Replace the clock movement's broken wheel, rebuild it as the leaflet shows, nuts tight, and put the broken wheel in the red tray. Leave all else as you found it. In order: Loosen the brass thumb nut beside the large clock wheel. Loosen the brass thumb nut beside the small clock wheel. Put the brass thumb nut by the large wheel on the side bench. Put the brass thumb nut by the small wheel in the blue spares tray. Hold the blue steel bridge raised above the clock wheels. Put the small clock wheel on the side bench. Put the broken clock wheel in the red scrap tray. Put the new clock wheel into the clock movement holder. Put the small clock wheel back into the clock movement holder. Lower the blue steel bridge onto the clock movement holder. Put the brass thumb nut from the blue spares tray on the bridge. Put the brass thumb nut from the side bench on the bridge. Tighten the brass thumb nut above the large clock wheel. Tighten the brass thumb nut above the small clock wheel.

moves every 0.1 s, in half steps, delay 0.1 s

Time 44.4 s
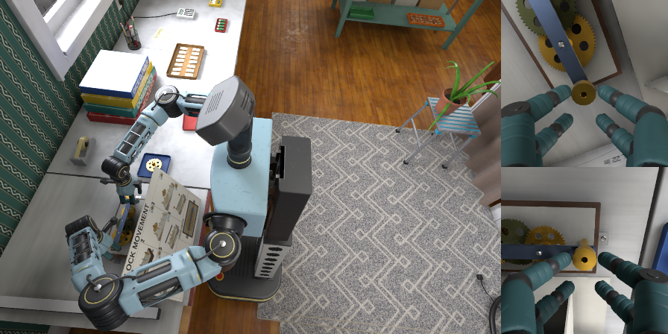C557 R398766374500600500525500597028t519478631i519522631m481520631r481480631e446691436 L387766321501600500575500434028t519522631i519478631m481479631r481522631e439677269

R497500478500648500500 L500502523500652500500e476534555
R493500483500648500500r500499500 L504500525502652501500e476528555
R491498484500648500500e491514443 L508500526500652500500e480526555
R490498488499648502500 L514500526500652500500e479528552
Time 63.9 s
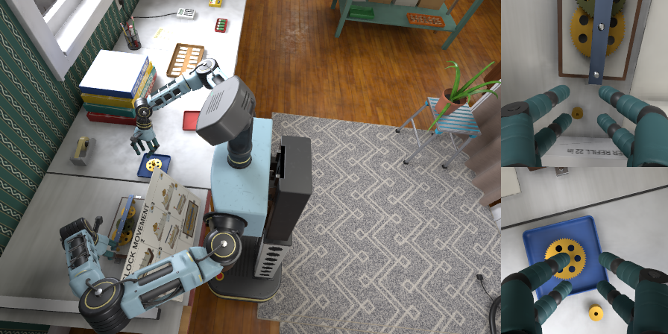C557 R397766423485589456405500532030t518477631i519523631m481522631r481477631e479691476 L387762326500600500600500497030t518523631i519476631m481477631r481523631e439674269

R492468374446506519500 L530500634500508500500
R492470374448506520500 L528506623
R493472378451506518500 L525514602500504500500
R495476390455506518500 L519524577500504500500
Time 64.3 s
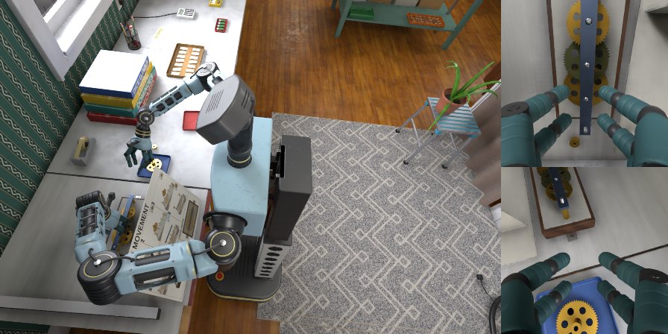C557 R395760403475571434406500535030t518477631i519523631m481522631r481477631e478695475 L391763346500600499600500494030t518523631i519476631m481477631r481523631e434676283

R496482409462506516500 L515532548e487542576
R498486434473504511500 L511536523
R501492456482502508500e465530468 L508532507
Re466522471 L506526500
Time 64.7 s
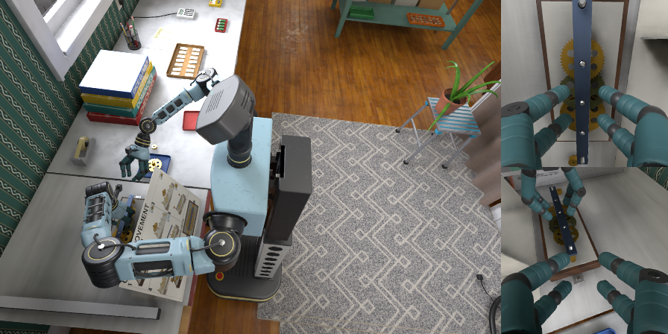C557 R394758393470559425407500537030t518477631i519523631m481522631r481477631e478700473 L392768351500600499600500493030t518523631i519476631m481477631r481523631e433679290

L506518496
hold
hold
hold
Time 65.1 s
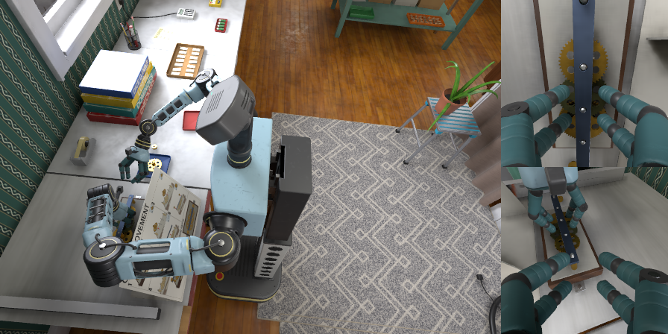C557 R394758392469557424407499537030t518477631i519523631m481522631r481477631e477700473 L392770350500600500600500493030t518523631i519476631m481477631r481523631e433680290

L509500499
hold
hold
hold
R505502498
R504502495 L509498499
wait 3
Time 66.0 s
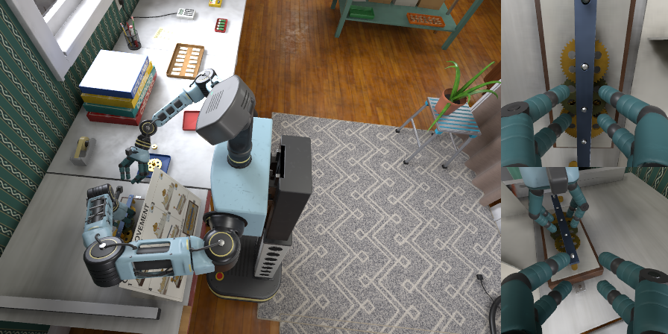C557 R394758391469557424407499537030t518477631i519523631m481522631r481477631e477700473 L391770350500600500600500493030t518523631i519476631m481477631r481523631e433680290

hold
Re475526474
Re485548471
Re494572464
Re500582460
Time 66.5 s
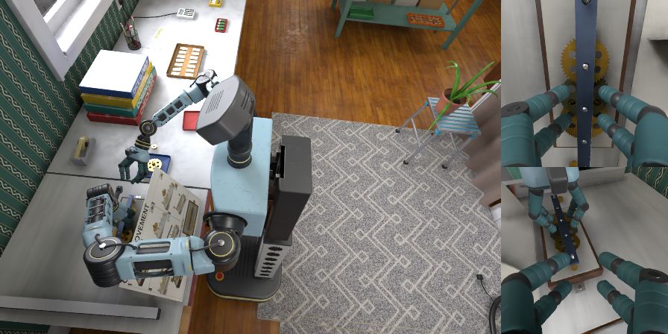C557 R394758391469557424407499537030t518477631i519523631m481522631r481477631e479704472 L391770350500600500600500493030t518523631i519476631m481477631r481523631e433680290

Re502588452
R504502499500502500500e501590443
Re502594435
R504502501e501594426
